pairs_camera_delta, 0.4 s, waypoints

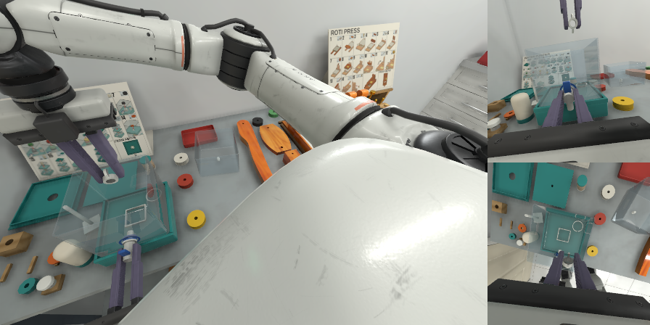R -285 23 373, -5 68 74, 90 -29 32, 25. L -286 224 440, -35 -70 63, 94 -26 23, 23. Base. Head -49 49. Camera 568, 0 -66 -75

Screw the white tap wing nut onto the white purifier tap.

R: position x=-32 y=+49 z=+19 rotation rx=-12.9 ry=+9.1 rz=-2.5 grip=-24 | L: position x=+0 y=+0 z=+0 rotation rx=+0.1 ry=+0.0 rz=+0.0 grip=-22 | base forward=+0 left=+0 turn_left=+0.0
